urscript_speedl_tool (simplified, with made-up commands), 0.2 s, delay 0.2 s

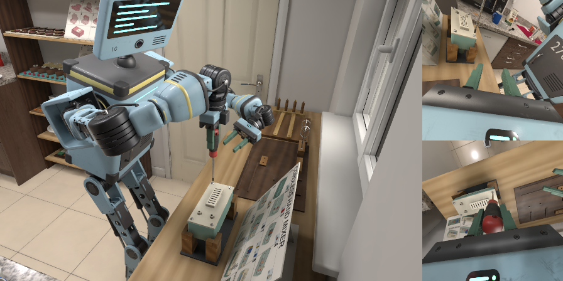R 15 457 780, 0 100 0, 39 0 92, 33. L 88 576 960, -71 36 -61, -70 -24 67, 42. Base. Camera 760, 1 50 87, 100 -2 0

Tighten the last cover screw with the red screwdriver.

right: speedl(in_tool([0.000, -0.001, 0.033, 0.00, 0.01, -0.15]), a=5)
right: rq_move(254)
left: speedl(in_tool([0.000, 0.000, 0.000, 0.00, 0.00, 0.00]), a=5)
left: rq_move(157)
set_base([0.000, 0.000, 0.00])
